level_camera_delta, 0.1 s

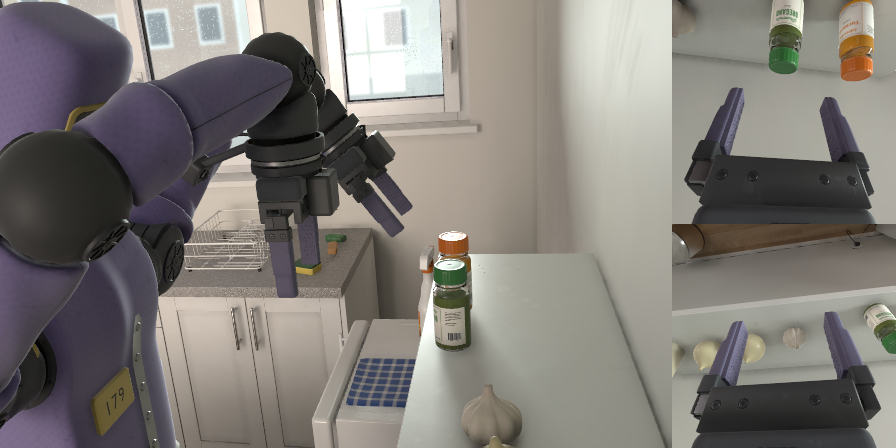R -56 225 575, 0 100 0, 22 0 98, 68. L 48 231 732, 56 82 -13, 22 0 97, 68. Camera 1809, -3 31 95, 100 9 0

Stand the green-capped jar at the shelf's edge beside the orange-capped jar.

R501500500500500500500 L499497500500500500500
